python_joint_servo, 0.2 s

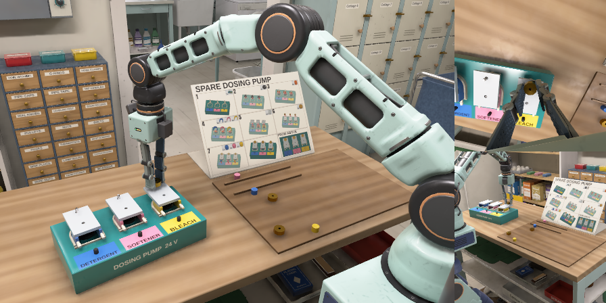R joints -21 53 9 63 -7 65 -4, 601 277 121, -1 1 -100, 55 -84 -1, 26. Torso joints 344. Base. Camera -208 512 635, 78 -43 -46, -47 -88 3
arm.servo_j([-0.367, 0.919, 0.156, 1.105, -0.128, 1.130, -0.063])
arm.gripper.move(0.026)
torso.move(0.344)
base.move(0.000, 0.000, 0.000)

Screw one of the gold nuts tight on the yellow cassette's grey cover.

arm.servo_j([-0.417, 0.916, 0.054, 1.105, -0.038, 1.121, 0.365])
arm.gripper.move(0.016)
